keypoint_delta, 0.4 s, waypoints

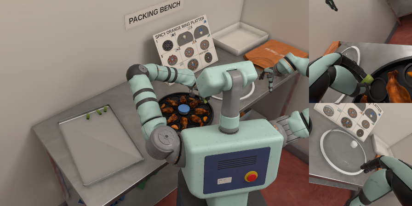R 518 833 1075, 0 100 0, -17 0 99, 81, tips 13 -10 103, 18 89 104, 3 90 105. L 248 962 1114, 10 99 3, -94 10 -32, 10, tips 13 -27 105, 17 -50 105, 4 -49 105. Base. Camera 1024, -1 66 75, 100 1 0

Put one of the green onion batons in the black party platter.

R500500500500500500500500500 L501508501509499502491502496t500490497i500505498m500504498 B500500500
